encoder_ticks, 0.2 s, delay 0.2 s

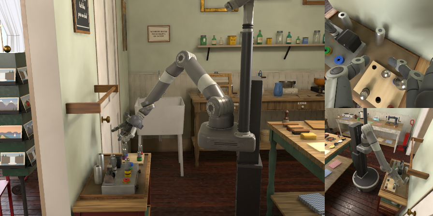R joints 48 47 23 103 -118 -39 159, 672 -142 942, 50 48 -72, 68 -73 -1, 43, tips 0 -35 176, 30 125 157, 0 32 178, -30 125 157. Torso joints 811. Base. Camera 15 1673 1540, 21 -96 -20, -98 -21 -1
2599,2580,2314,3215,710,1605,3856,43,0,-35,176,30,125,157,0,32,178,-30,125,157,811,0,0,2048

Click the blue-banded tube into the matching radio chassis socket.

2629,2619,2281,3148,719,1603,3878,43,0,-34,175,30,124,157,0,32,178,-30,124,157,812,0,0,2048
